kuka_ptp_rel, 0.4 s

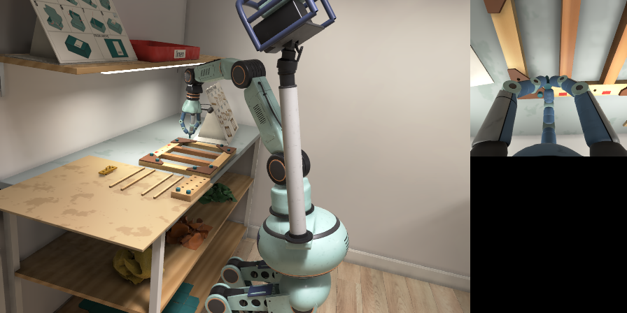R joints 33 20 75 8 74 -93, 472 -277 92, 0 1 -100, 52 86 1, 11, tips 0 -13 146, 9 5 147, -14 9 146. Torso joints 69. Base. Camera -142 1296 534, 23 -92 -31, -95 -27 12

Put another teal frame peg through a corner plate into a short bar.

PTP_REL {A1 3.93, A2 10.43, A3 -15.56, A4 0.55, A5 5.59, A6 -3.26}
GRIP(0.0)
